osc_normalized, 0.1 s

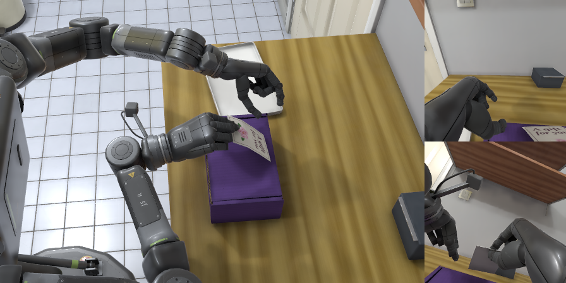R 507 125 180, 83 28 -48, 53 -14 83, 0, tips 15 40 124, 17 50 125, 6 45 62, -10 43 56, -22 42 51. L 599 216 133, 38 -53 -76, -91 -34 -23, 25, tips 15 -19 124, 15 -75 125, 6 -44 74, -10 -40 66, -21 -39 59. Base. Camera 393 -522 1013, 7 60 -80, 99 -11 0

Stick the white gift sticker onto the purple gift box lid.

[-0.020, -0.004, -0.062, 0.014, -0.002, -0.014, 1.00, 0.000, 0.000, 0.000, 0.000, 0.000, 0.000, 0.000, 0.000, 0.000, 0.000, 0.000, 0.000, 0.000, 0.000, 0.000, -0.013, -0.055, -0.012, 0.000, 0.000, 0.000, 0.49, 0.000, 0.000, 0.000, 0.000, 0.000, 0.000, 0.000, 0.000, 0.000, 0.000, 0.000, 0.000, 0.000, 0.000, 0.000, 0.000, 0.000, 0.000]
